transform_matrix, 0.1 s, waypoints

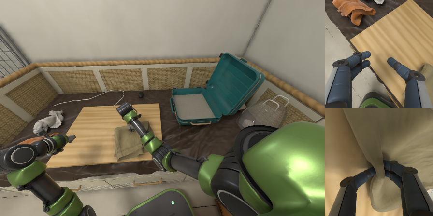R 641 -21 40, -17 3 -98, -97 17 17, 4, tips 0 -10 142, 12 12 145, -12 11 145. L 558 321 200, 52 24 -82, 43 -90 1, 38, tips 0 28 145, 12 -27 147, -12 -27 146. Base. Head -24 44. Camera 108 -32 725, 66 -29 -70, -41 -91 0
right matrix: -0.176 -0.969 -0.171 0.641 -0.984 0.173 0.031 -0.021 0.000 0.173 -0.985 0.040; gripper: 0.004; thumb: 0.000 -0.010 0.142; index: 0.012 0.012 0.145; middle: -0.012 0.011 0.145
left matrix: 0.737 0.435 0.517 0.558 0.360 -0.900 0.245 0.321 0.572 0.006 -0.820 0.200; gripper: 0.038; thumb: 0.000 0.028 0.145; index: 0.012 -0.027 0.147; middle: -0.012 -0.027 0.146
base: 0.000 0.000 0.000
head: -0.420 0.768

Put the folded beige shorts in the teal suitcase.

right matrix: -0.183 -0.970 -0.162 0.638 -0.983 0.181 0.029 -0.020 0.001 0.164 -0.986 0.058; gripper: 0.000; thumb: 0.000 0.011 0.130; index: 0.012 -0.006 0.136; middle: -0.012 -0.007 0.136
left matrix: 0.738 0.430 0.519 0.558 0.355 -0.903 0.243 0.320 0.573 0.005 -0.819 0.200; gripper: 0.037; thumb: 0.000 0.029 0.146; index: 0.012 -0.026 0.147; middle: -0.012 -0.027 0.147
base: 0.000 -0.001 0.000
head: -0.410 0.771
